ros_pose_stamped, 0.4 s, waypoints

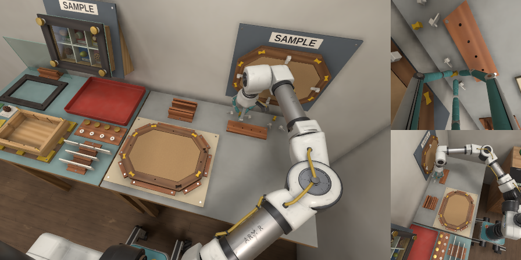R 776 -309 884, 27 0 -96, -48 87 -14, 20, tips 0 -17 199, 14 8 199, -14 8 200. Base. Camera 186 -238 1583, 53 13 -84, 25 -97 1
pose: {position: {x: 0.7760, y: -0.3093, z: 0.8842}, orientation: {x: -0.257, y: 0.956, z: -0.036, w: 0.134}}
gripper: {position: 0.0199}
thumb: {thumb_x: 0.0000, thumb_y: -0.0165, thumb_z: 0.1993}
index: {index_x: 0.0140, index_y: 0.0085, index_z: 0.1994}
middle: {middle_x: -0.0142, middle_y: 0.0078, middle_z: 0.1997}
base: {forward: 0.0000, left: 0.0000, turn_left: 0.000}

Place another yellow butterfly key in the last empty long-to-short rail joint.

pose: {position: {x: 0.7832, y: -0.3099, z: 0.8731}, orientation: {x: -0.258, y: 0.956, z: -0.037, w: 0.134}}
gripper: {position: 0.0189}
thumb: {thumb_x: 0.0000, thumb_y: -0.0180, thumb_z: 0.1997}
index: {index_x: 0.0138, index_y: 0.0081, index_z: 0.1991}
middle: {middle_x: -0.0139, middle_y: 0.0071, middle_z: 0.1992}
base: {forward: -0.0001, left: 0.0001, turn_left: 0.000}
